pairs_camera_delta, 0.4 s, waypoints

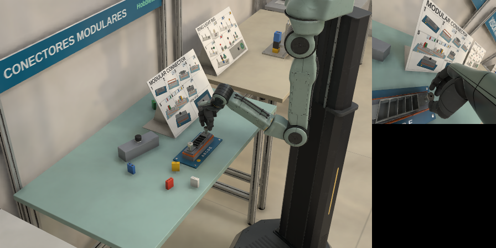R 96 6 2248, 1 83 55, -33 -52 79, 22, tips 13 35 147, 30 79 150, 7 72 147, -13 51 69. Base. Camera 1335, -1 -84 -55

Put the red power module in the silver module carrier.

position x=-1 y=-27 z=-18 rotation rx=-0.2 ry=-0.1 rz=-0.3 grip=+21 thumb thumb_x=+6 thumb_y=-10 thumb_z=+2 index index_x=+0 index_y=+8 index_z=+0 middle middle_x=+1 middle_y=+15 middle_z=+2 ring ring_x=+0 ring_y=-2 ring_z=+10 | base forward=+0 left=+0 turn_left=+0.0
